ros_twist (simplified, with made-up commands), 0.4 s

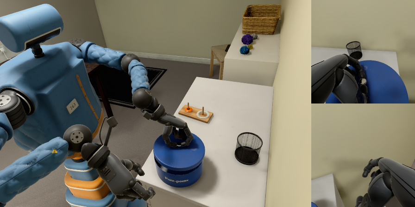R 545 -371 193, 52 33 -79, 53 -85 0, 30, tips 18 15 108, 27 78 109, 6 44 75, -13 40 67. L 607 -168 118, 13 -43 -89, -94 -35 3, 5, tips 18 -31 107, 25 -61 109, 6 -45 63, -14 -43 56. Camera 690 -665 703, -23 77 -60, 97 20 -12

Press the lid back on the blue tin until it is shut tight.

right_twist: {linear: {x: 0.000, y: 0.000, z: 0.000}, angular: {x: 0.00, y: 0.00, z: 0.00}}
right_gripper: {position: 0.030}
right_thumb: {thumb_x: 0.000, thumb_y: 0.000, thumb_z: 0.000}
right_index: {index_x: 0.000, index_y: 0.000, index_z: 0.000}
right_middle: {middle_x: 0.000, middle_y: 0.000, middle_z: 0.000}
right_ring: {ring_x: 0.000, ring_y: 0.000, ring_z: 0.000}
left_twist: {linear: {x: -0.006, y: -0.005, z: -0.041}, angular: {x: 0.02, y: 0.00, z: 0.00}}
left_gripper: {position: 0.000}
left_thumb: {thumb_x: 0.000, thumb_y: 0.000, thumb_z: 0.000}
left_index: {index_x: 0.000, index_y: 0.000, index_z: 0.000}
left_middle: {middle_x: 0.000, middle_y: 0.000, middle_z: 0.000}
left_ring: {ring_x: 0.000, ring_y: 0.000, ring_z: 0.000}
